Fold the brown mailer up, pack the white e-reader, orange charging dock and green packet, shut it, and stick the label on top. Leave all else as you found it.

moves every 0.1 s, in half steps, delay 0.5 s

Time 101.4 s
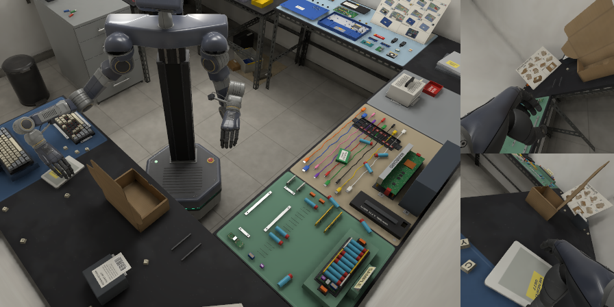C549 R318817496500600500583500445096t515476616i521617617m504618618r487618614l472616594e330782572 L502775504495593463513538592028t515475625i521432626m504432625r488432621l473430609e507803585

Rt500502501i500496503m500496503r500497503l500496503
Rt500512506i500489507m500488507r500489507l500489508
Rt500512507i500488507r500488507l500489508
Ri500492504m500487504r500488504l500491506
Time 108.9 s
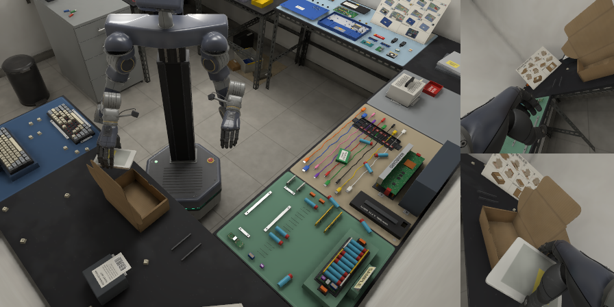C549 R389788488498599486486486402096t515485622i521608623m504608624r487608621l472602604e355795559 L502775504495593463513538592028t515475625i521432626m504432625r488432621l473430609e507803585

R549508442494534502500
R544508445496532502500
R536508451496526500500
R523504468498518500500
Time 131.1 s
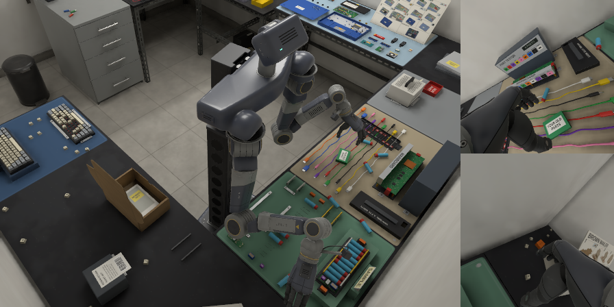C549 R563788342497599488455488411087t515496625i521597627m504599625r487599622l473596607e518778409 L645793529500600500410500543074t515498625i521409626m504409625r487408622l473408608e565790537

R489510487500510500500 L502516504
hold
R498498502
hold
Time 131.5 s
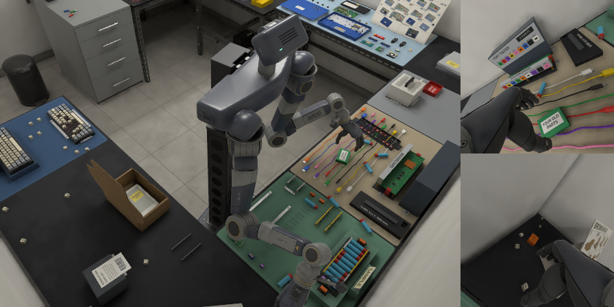C549 R556795332498600491437491423087t515496625i521597627m504599625r487599622l473596607e519776406 L646803531500600500410500543074t515498625i521409626m504409625r487408622l473408608e559789532

hold
hold
hold
L500500502
R502496504
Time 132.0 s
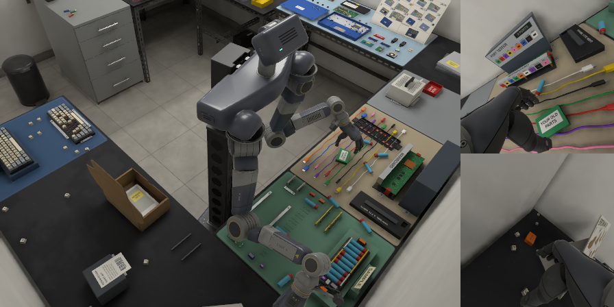C549 R555796330497600491434491425087t515496625i521597627m504599625r487599622l473596607e520775405 L647805531500600500410500543074t515498625i521409626m504409625r487408622l473408608e558789531

hold
R500498502 L500500502
hold
L500500502
R493502487 L500514502
R483510465498500498500 L500538504
R476516446496500496500 L498550502
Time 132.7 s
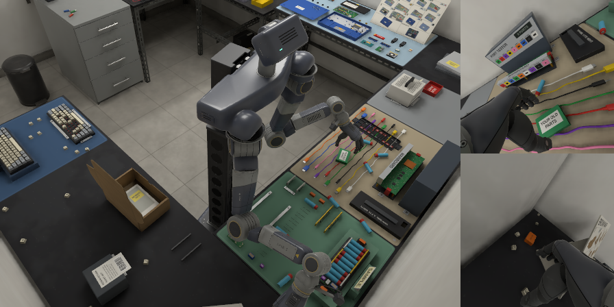C549 R555796330497600491434491425087t515496625i521597627m504599625r487599622l473596607e520775405 L647805531500600500410500543074t515498625i521409626m504409625r487408622l473408608e558789531

R474520442e491484481 L498548502
R474518442496502498500e492482477 L500540502
R474518444496502498500e496482480 L500530502
R474514450496500498500 L498518502t500493500i500506500m500508500r500508500l500509501
R471510458498500498500 Lt500489500i500510500m500512500r500511500l500513501
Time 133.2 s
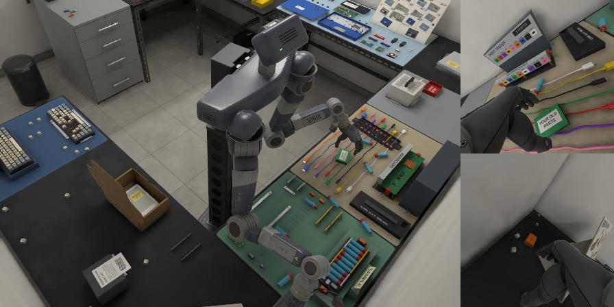C549 R552798325498600490434492426087t515495625i521597627m504599625r487599622l473596607e519774403 L647811531500600500410500543074t515498625i521409626m504409625r487408622l473408608e555788529

R471508466 Lt500489500i500509500m500512500r500511500l500512500
R470504468 L500500502t500490500i500510500m500511500r500511500l499503500
R470504468 Lt500491500i500509500m500505500r500505500l499504500
R468506467 Lt500503500i500505500m500499500r500505500
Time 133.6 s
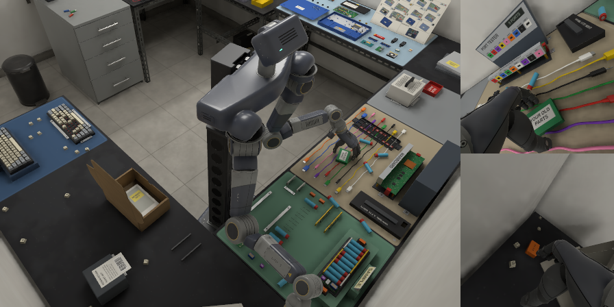C549 R546803310500599488433491426087t515495625i521597627m504599625r487599622l473596607e518770399 L647819531500600500410500543072t515497625i521410626m504410625r487410622l473410609e553787528

R468506469 Lt500499499i500501499m500501499r500501500l500504500
R470504470 Lt500494499i500502499m500503499
R470504470 L500490504t501487499i500504499m500504499r500501499
R470506468 L500470504t500489499l500501500
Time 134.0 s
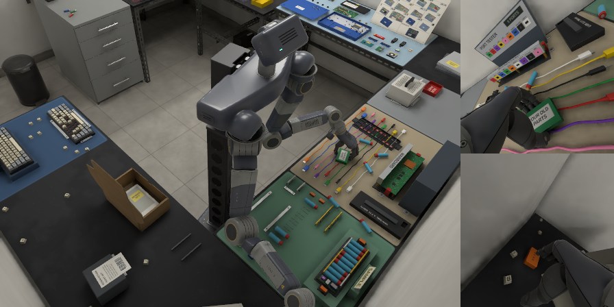C549 R541805303501599488433492426087t515495625i521597627m504599625r487599622l473596607e517767396 L647819531500600500410500543051t515487625i521421626m504422626r487422622l472421609e553787528

R476504476 L500446502t500489499i500506500m500504500l500502500
L500426500m500505500
L500416502
L500420504
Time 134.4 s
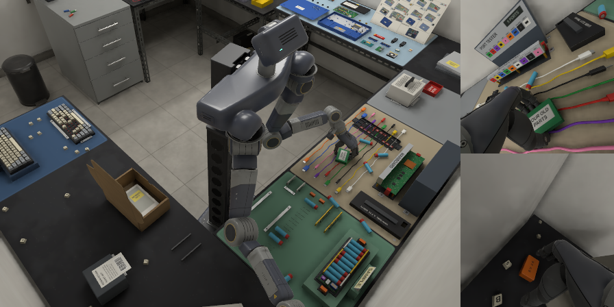C549 R534807295501599488433492426087t515495625i521597627m504599625r487599622l473596607e517763392 L647819531500600500410500543051t515488624i521422625m504423625r487423622l472425609e553787528

L500438504
L500464502
L498484500
R498498502 L498494502
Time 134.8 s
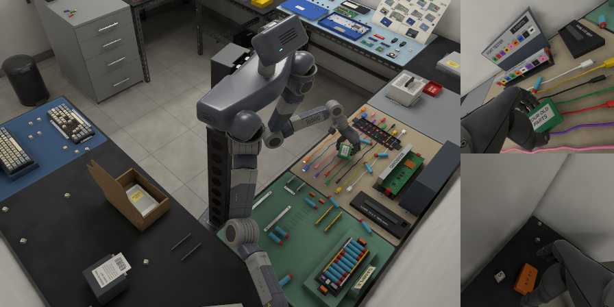C549 R530808291501599488433492426087t515495625i521597627m504599625r487599622l473596607e517761390 L647806531500600501410500543049t516487624i521422626m504423626r487423621l472427609e559789532

hold
hold
hold
hold
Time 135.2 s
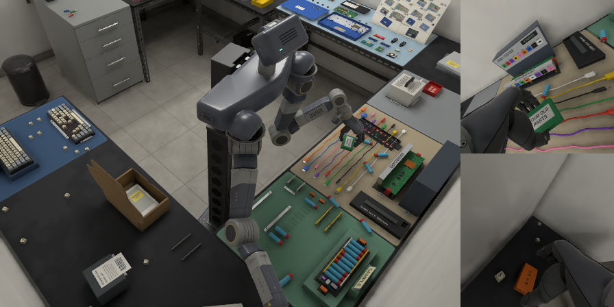C549 R530808291501599488433492426087t515495625i521597627m504599625r487599622l473596607e517761390 L647795531500600501410500543049t516487624i521423626m504423626r487423621l472427609e565790537

hold
L502500504
Lt498490499r500501500
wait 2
R500516502 L498500502
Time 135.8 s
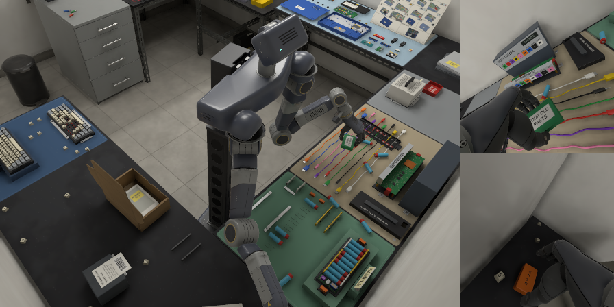C549 R530808291501599488433492426087t515495625i521597627m504599625r487599622l473596607e517761390 L647794531500600500410500543049t516487624i521423626m504423626r487423621l472427609e566790537

R498534502
R498540504
R498536504
R498530504 Lt501490499m501505498
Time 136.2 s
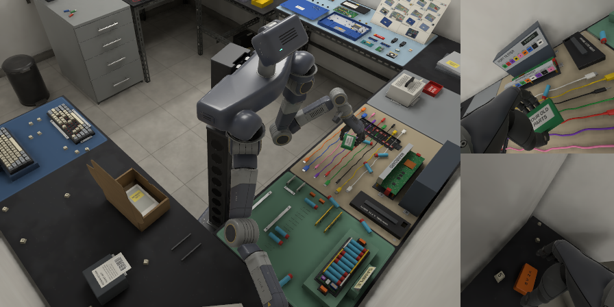C549 R530808291501599488433492426087t515495625i521597627m504599625r487599622l473596607e517761390 L647794531500600500410500543049t514487624i521423626m504423626r487423621l472427609e566791537

R498522504
R500510504
hold
Rt500503499i500503498m500495500r500496500l500495502
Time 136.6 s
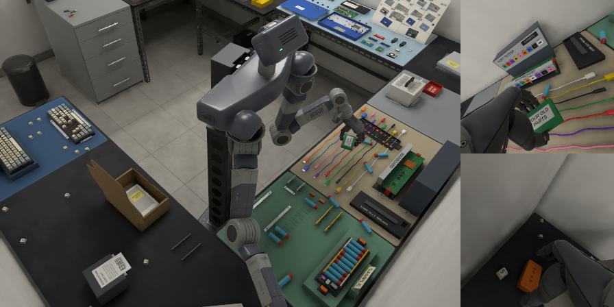C549 R530816291501599488433492426087t515495625i521597627m504599625r487599622l473596607e518761391 L647794531500600500410500543049t514487624i521423626m504423626r487423621l472427609e566790537

Rt500511499i500496498m500487500r500488500l500488503
Rt500511500l500487502
Rt500513500i500495498m500488500r500489500l500490500
Rt500513500i500492499m500489500r500488500l499498499
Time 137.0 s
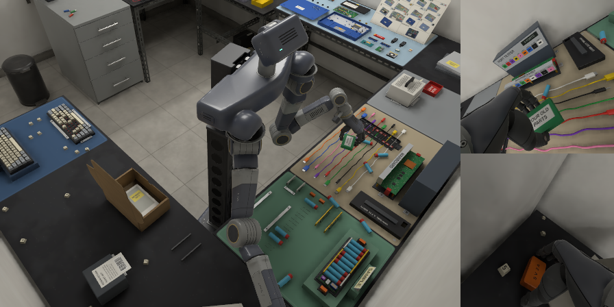C549 R529819291501599488433492426087t515496625i521597627m504599625r487599622l473596607e519761391 L647794531500600500410500543049t515488624i521423626m504424625r487423621l472427609e566790537

Rt500511500i500487500m500495500r500495500l499499500
Rt500499500i500487500m500501500r500495500
Rt500506500i500501500m500498499r500500499l500501500
Rt501513499i500500501m500495499
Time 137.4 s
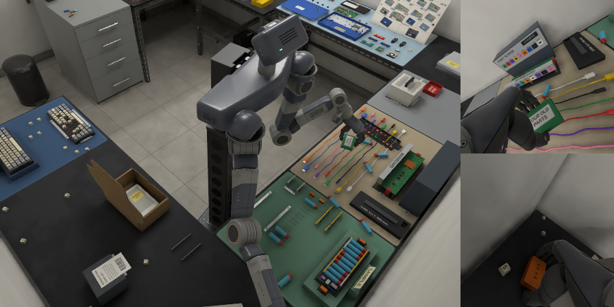C549 R530819291501599488433492426068t515505624i521592625m504586625r487587622l473581609e519761391 L647794531500600500410500543049t515488624i521423626m504424625r487423621l472427609e566790537

Rt501520498i500497500r500501500
Ri500494500
Rt500517498i500491499m500491499r500498501l500499500
R498496502t500517498m500490499r500497500l500498500
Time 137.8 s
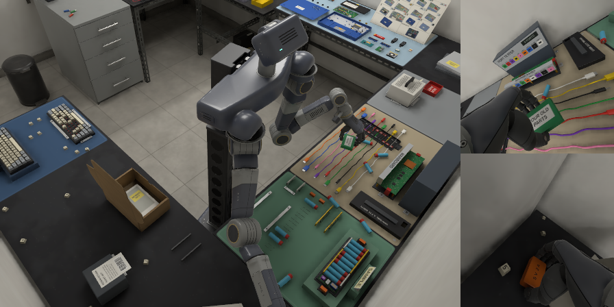C549 R530819291501599488433492426060t515508624i521583625m504583625r488579622l472581609e519761391 L647794531500600500410500543049t515488624i521423626m504424625r487423621l472427609e566790537

R498480502
R502460504
R515448519e485508507
R527446536
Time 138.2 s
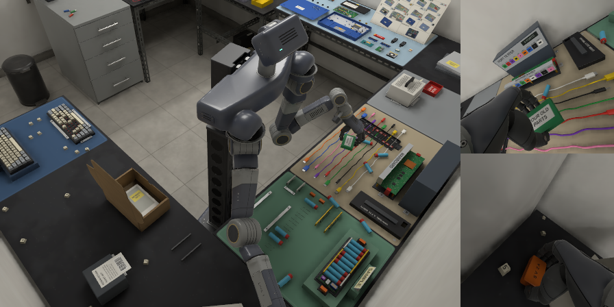C549 R530819291501599488433492426057t515512624i521585626m504584625r487580622l472582609e519761391 L647794531500600500410500543049t515488624i521423626m504424625r487423621l472427609e566790537

R542456551
R551468562
R555476566
R557476569
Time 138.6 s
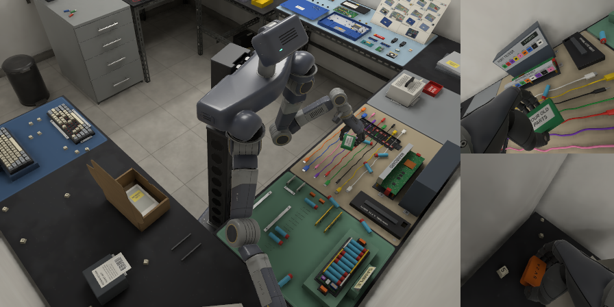C549 R532811294501599488433491426057t515512624i521584625m504583625r487579622l472580609e517763392 L647794531500600500410500543049t515488624i521423626m504424625r487423621l472427609e566791537

R554472574
R548468578e506520523
R544470578e505516518
R539472569
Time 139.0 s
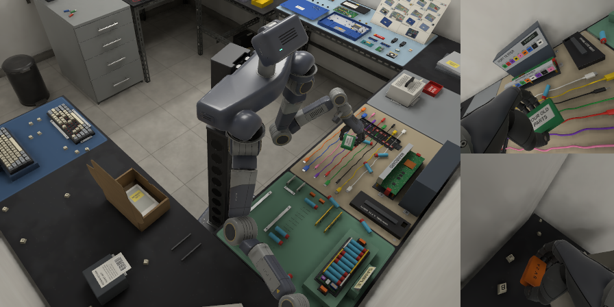C549 R541805305501599488433491426057t515512624i521584625m504583625r487579622l472580609e517769397 L647794531500600500410500543049t515488624i521423626m504424625r487423621l472427609e566791537

R527482546
R514490523
R505496510
Rt499518498
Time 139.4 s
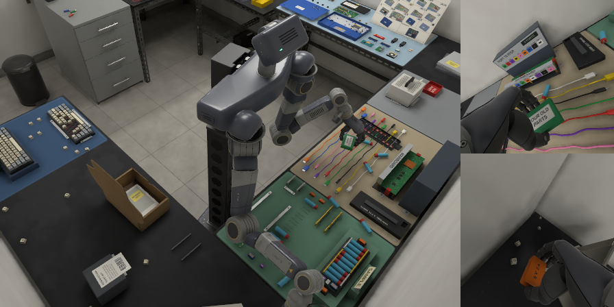C549 R552799321501599488433491426057t515512624i521584625m504583625r487579622l472580609e519774403 L647794531500600500410500543049t515488624i521423626m504424625r487423621l472427609e566791537

hold
hold
R508478529498484500500 L499494492498502498500
R516462557498470502500 L499486482496504496500
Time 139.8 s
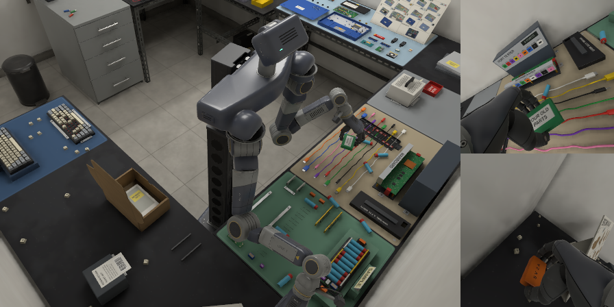C549 R557797328501599488433491426057t515512624i521584625m504583625r487579622l472580609e520775404 L647794531500600500410500543049t515488624i521423626m504424625r487423621l472427609e566791537

R519456568498466502500 L500484480496504496500t501489499m499504499r501501500
R523458568498464502500 L500484480498504498500
R525462568498464502500e484514523 L498484478498506498500
R527466568498464502500 L498484478496506496500
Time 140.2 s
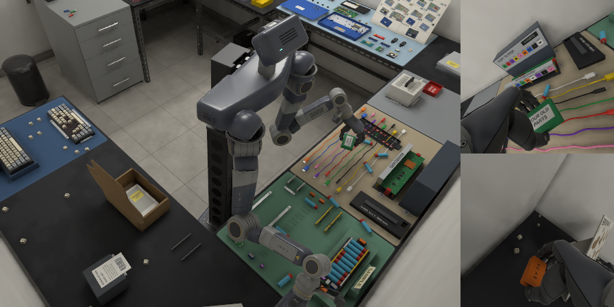C549 R557795330501599488437491423057t515511624i521584625m504583625r487579622l472580609e519776406 L647794530501600500410500543049t515488624i521423626m504424625r487423621l472427609e566791537

R529470568498464500500 L498484480496506496500
R531472569498466500500 L498484480498506496500
R533476569498466500500 L500484478498504496500
R535480567498464500500e497506514 L500484478496504498500
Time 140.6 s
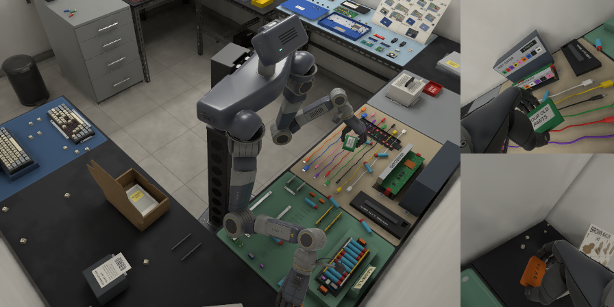C549 R563786344503599486460488409057t515511624i521584625m504583625r487579622l472580609e516780412 L647790525503600498412503547049t516487624i521423626m503424625r488424621l472427609e567791538

R537482567498464500500 L500484480496506498500
R539484567498466500500 L498484478498506496500
R541490567498466500500 L498484478498504496500
R543492568498464500500 L498484480496504496500
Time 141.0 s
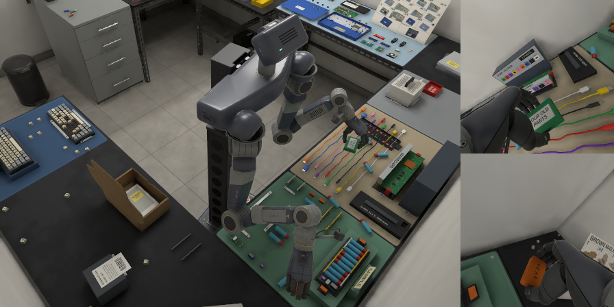C549 R571780361507599485489486402057t515511624i521584625m504583625r487579622l472580609e515783417 L647787519506600496414507550049t516487624i521423626m503424625r488424621l472427609e568791539

R543494566498464500500e501504510 L498486480496506496500
R543496566498464500500e501502508 L498484478498506496500
R543496566498464498500e504502506 L500484478498506496500
R545496564498466498500e506504502 L500484478496504496500
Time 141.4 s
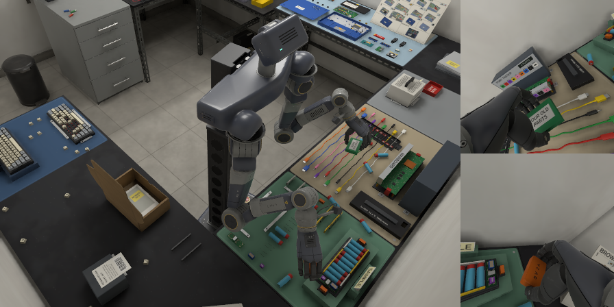C549 R579777374510598486512485402057t515511624i521584625m504583625r487579622l472580609e515785421 L647784515508600494416510553049t516487624i521423626m503424625r488424621l472427609e571791541

R545498564498466498500e508502501 L498484478496504498500
R543498566498464498500e508500499 L498484478498506498500
R543496566498464498500e508498495 L498484480498506496500
R543496566498466498500e513496491 L498484480496504496500
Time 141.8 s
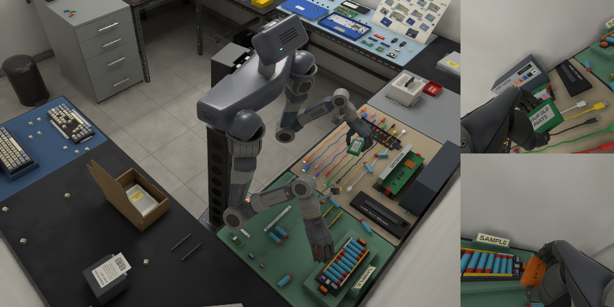C549 R590776390515598487541482411057t515511624i521584625m504583625r487579622l472580609e516785423 L647780509511599492419514557049t516487624i521423626m503424625r488424621l472427609e573791542

R543496564498466498500e515494487 L498484478496504496500
R543496564498464498500e517494485 L498484478498506496500
R545496564498464496500e519492483 L500484478498506496500
R542498559500468496500e519492483 L500484480496506498500t499489499m501505499
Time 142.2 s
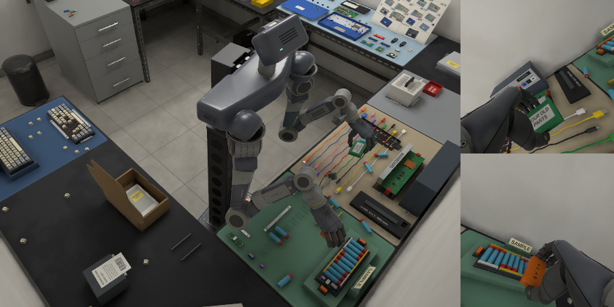C549 R600776402519598490561480423057t515511624i521584625m504583625r487579622l472580609e518785422 L647777504513599490421516560049t516487624i521423626m503424625r488424621l472427609e577791544

R523498536500480498500 L497490488
hold
R498498502
hold
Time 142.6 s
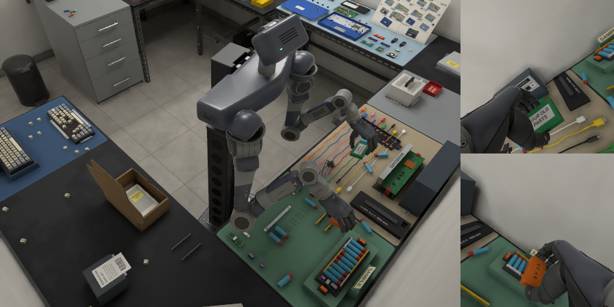C549 R610775417522597494579478443057t515511624i521584625m504583625r487579622l472580609e522784419 L647774499516598488424520562049t516487624i521423626m503424625r488424621l472427609e581790545

R498498500
hold
R498498498
hold
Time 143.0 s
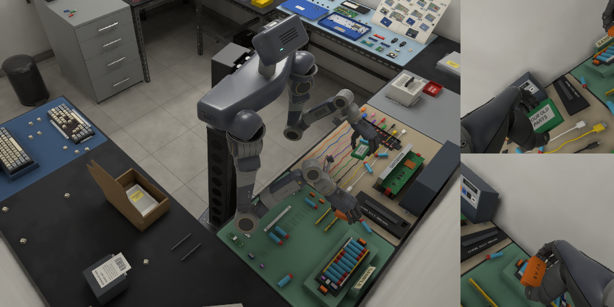C549 R614775421524597496584478450057t515511624i521584625m504583625r487579622l472580609e524783418 L647773497515598486425521563049t515487624i521423626m504424625r488423622l472427609e583790545

hold
R498500500
hold
hold
Rt501518498i499492500r501500500 Lt500489499r499500500 B499500497
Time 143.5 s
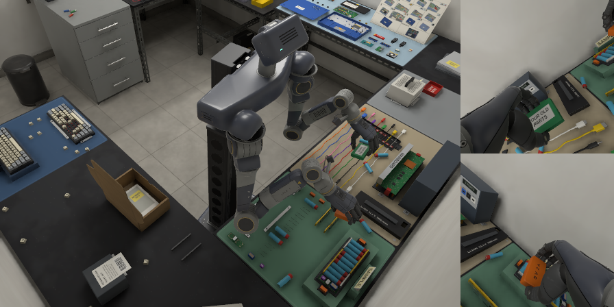C549 R614775421524597496584478450057t515511624i521584625m504583625r487579622l472580609e524783418 L647773497515598486425521563049t515487624i521423626m504424625r488423622l472427609e583790545

B497501487
L498498502500500498500 B494502474
Le503498508 B490502461
Rr500498500 B487503449
B485504440
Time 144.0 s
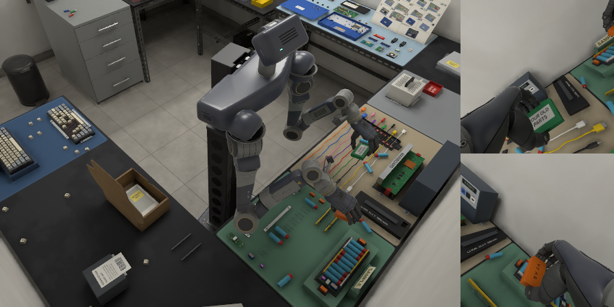C549 R614775421524597496583478450057t515511624i521584625m504583625r487579622l472580609e523783418 L647773497515598486425521563049t515487624i521423626m504424625r488423622l472427609e583790545

B484505433
B483505429
B483505427
B483504428
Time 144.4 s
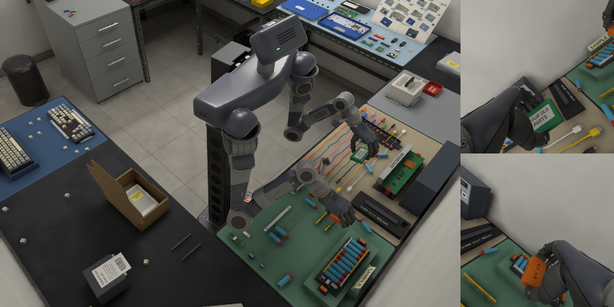C549 R603775416523597494578478442057t515511624i520584626m504583625r488579622l472580609e510783422 L644773489515598485431521570049t515487624i521423626m504424625r487423622l472427609e584790543

R498498502 B484504432
B486504439
B488504448
B490503459
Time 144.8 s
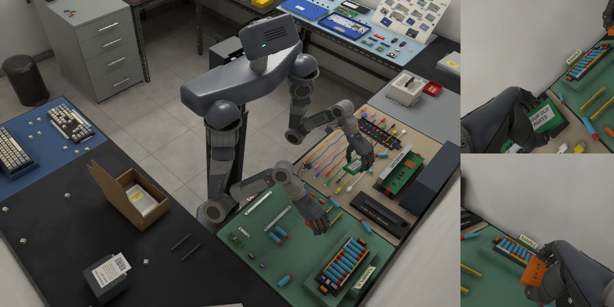C549 R578775408521597489565478427057t515511624i520584626m504583625r488578622l472580609e488783434 L633773471511598482448521582049t515487624i521423626m504424625r487423622l472427609e586790536

B493502471
B496500485
B498499493
B497499488
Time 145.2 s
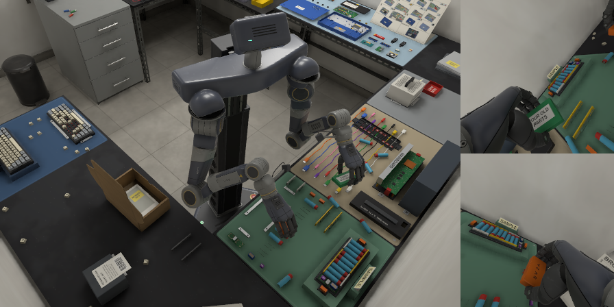C549 R552775406519597485549477416057t515511624i520584626m504583625r488578622l472580609e471783448 L619772457508598480465521591049t515487624i521423626m504424625r487423622l472427609e586790530

B494498474
B491497461
B488496450
B486495440
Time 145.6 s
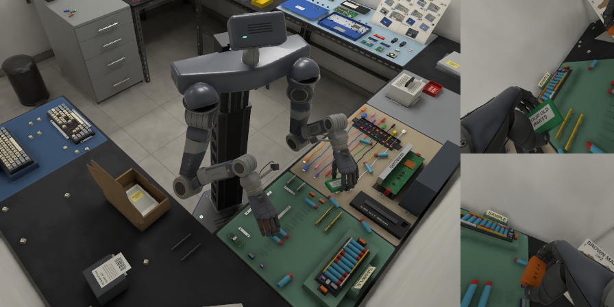C549 R543775406517597484542478412057t515511624i520584626m504583625r488578622l472580609e466783453 L613773452506598480472521594049t515487624i521423626m504424625r487423622l472427609e586790528

B484495433
B483495429
B483495427
B483495428
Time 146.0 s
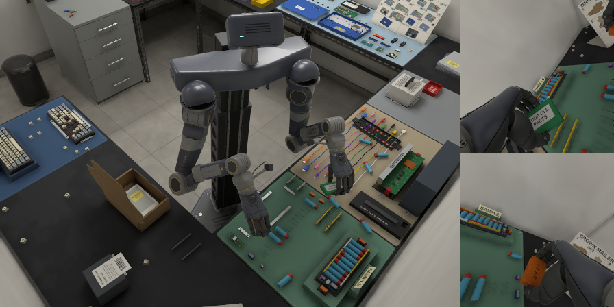C549 R530775407516597482534478409057t515511624i520584626m504583625r488578622l472580609e456783462 L605773446504598479481521596049t515487624i521423626m504424625r487423622l472427609e583790523

B484495432
B485495439
B488496448
Rt499518498m501491499r500499500 B490497459
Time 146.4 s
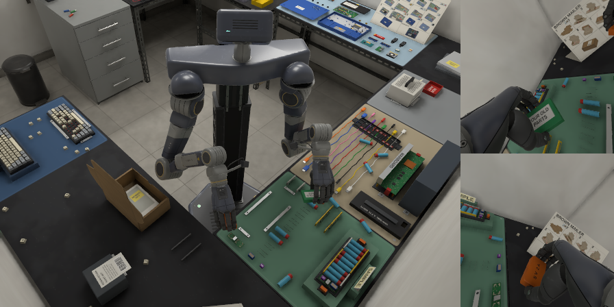C549 R497775414511597479512478403057t515511624i520584626m504583625r488578622l472580609e439783483 L578773435499598479504521598049t515487624i521423626m504424625r487423622l472427609e577790515

L502500500 B493498471
B497499485
B499499493
B498497488
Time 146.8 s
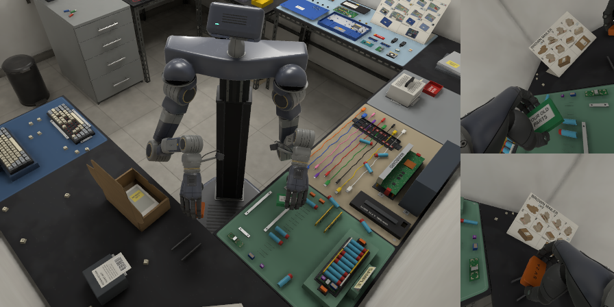C549 R474775424508597477495478403057t515511624i520584626m504583625r488578622l472580609e429783505 L558773431496598479521521596049t515487624i521423626m504424625r487423622l472427609e570790510

B496494474
B494492460
B492490448
B490488439
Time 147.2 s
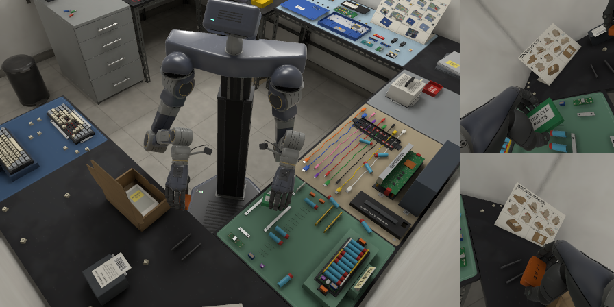C549 R465775430506597477487477403057t514511624i520584626m504583626r487578622l472580609e426783511 L549772430494598480528521594049t515487624i521423626m504424625r487423622l472427609e568790508

B489487432
B488486429
B488486427
B488487429
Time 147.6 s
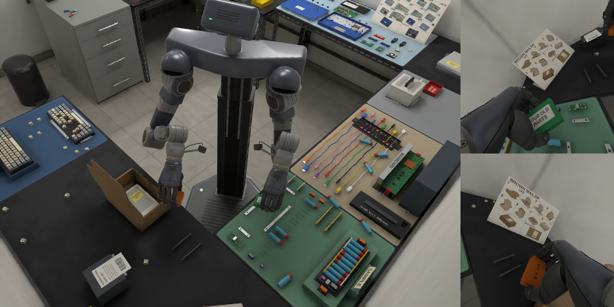C549 R450775439503597476476478405057t514511624i520584626m504583626r487579622l472580609e420783524 L533773429492598481538521590049t515487624i521423626m504424625r487423622l472427609e560790505

B489488433
B491488440
B492490449
Rt501519498i500492499 B494492460
